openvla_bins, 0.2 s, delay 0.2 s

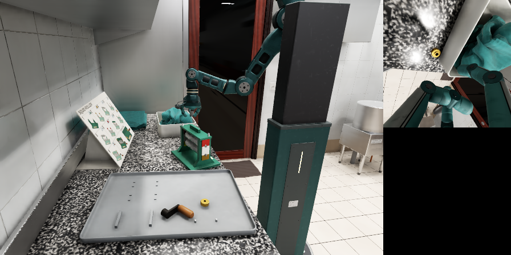R -6 -61 1318, -7 67 74, -8 -75 66, 42, tips 0 29 106, 26 15 153, -25 15 153. Base. Camera 1358, 1 -94 -33

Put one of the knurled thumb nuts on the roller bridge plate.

130 144 134 132 126 127 72 128 128 128 128 128 128 128 128 128 128 128 128
